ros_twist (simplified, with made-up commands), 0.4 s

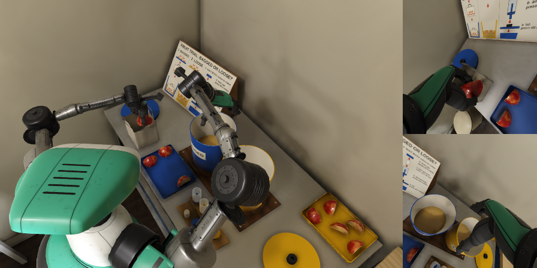R 542 -41 1175, -1 -1 -100, 93 -36 0, 96, tips 15 -12 123, 21 106 124, 4 106 125, -13 107 122, -28 104 102. L 524 319 955, -12 -11 -99, -74 -66 16, 30, tips 14 -23 124, 23 -68 126, 6 -69 125, -10 -43 56, -22 -42 50. Base. Camera -71 -400 1898, 54 37 -76, 57 -82 0

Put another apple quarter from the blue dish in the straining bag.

right_twist: {linear: {x: 0.000, y: 0.000, z: 0.000}, angular: {x: 0.00, y: 0.00, z: 0.00}}
right_gripper: {position: 0.096}
right_thumb: {thumb_x: 0.000, thumb_y: 0.000, thumb_z: 0.000}
right_index: {index_x: 0.000, index_y: 0.000, index_z: 0.000}
right_middle: {middle_x: 0.000, middle_y: 0.000, middle_z: 0.000}
right_ring: {ring_x: 0.000, ring_y: 0.000, ring_z: 0.000}
right_little: {little_x: 0.000, little_y: 0.000, little_z: 0.000}
left_twist: {linear: {x: 0.072, y: 0.138, z: -0.025}, angular: {x: -0.03, y: 0.04, z: 0.41}}
left_gripper: {position: 0.016}
left_thumb: {thumb_x: 0.000, thumb_y: 0.000, thumb_z: 0.000}
left_index: {index_x: 0.000, index_y: 0.000, index_z: 0.000}
left_middle: {middle_x: 0.000, middle_y: 0.000, middle_z: 0.000}
left_ring: {ring_x: 0.000, ring_y: 0.000, ring_z: 0.000}
left_little: {little_x: 0.000, little_y: 0.000, little_z: 0.000}
cmd_vel: {linear: {x: 0.000, y: 0.000}, angular: {z: 0.000}}
